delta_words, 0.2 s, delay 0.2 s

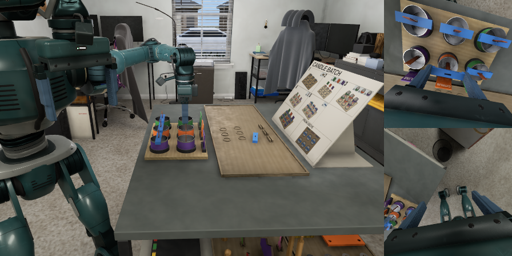R -203 155 481, 0 100 0, -69 0 -73, 110. L -24 331 911, 1 100 1, -3 -1 100, 75. Base. Camera 430, 0 38 92, 100 0 0

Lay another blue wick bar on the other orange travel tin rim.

R right 0 L down 10 tipaway 0 close 10 B500500500
